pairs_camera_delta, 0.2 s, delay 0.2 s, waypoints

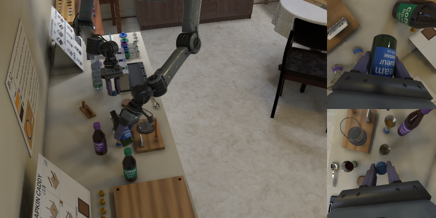R -238 -80 1827, 6 95 29, -81 22 -54, 31. L -184 118 1678, -42 86 28, -41 9 -91, 61. Base. Camera 1251, -3 -78 -62

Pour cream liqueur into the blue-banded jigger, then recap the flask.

R: position x=+29 y=-77 z=+15 rotation rx=+2.3 ry=-18.6 rz=-1.7 grip=-11 | L: position x=-11 y=-73 z=+44 rotation rx=+9.3 ry=-4.6 rz=+12.3 grip=-22
